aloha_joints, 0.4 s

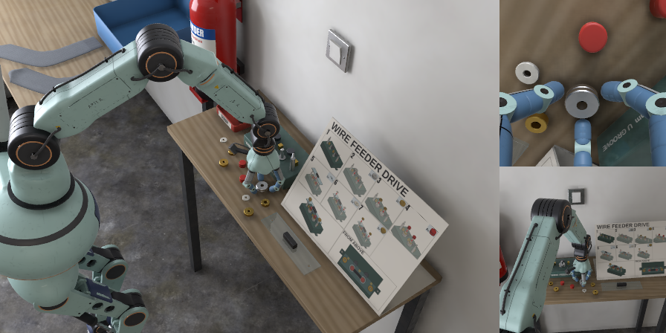R joints 17 44 89 4 39 -29, 516 -162 16, 0 0 -100, 98 18 0, 42, tips 0 -29 147, 25 15 146, -26 15 147. Torso joints 269. Base. Camera -75 -1178 1361, 32 60 -73, 88 -47 1
[0.288, 0.775, 1.549, 0.063, 0.679, -0.511, 0.30, 0.000, -0.029, 0.147, 0.025, 0.015, 0.146, -0.026, 0.015, 0.147, 0.269, 0.000, 0.000, 0.000]

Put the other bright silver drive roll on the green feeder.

[0.289, 0.776, 1.551, 0.064, 0.676, -0.513, 0.23, 0.000, -0.024, 0.147, 0.021, 0.013, 0.146, -0.022, 0.013, 0.147, 0.269, 0.000, 0.000, 0.000]
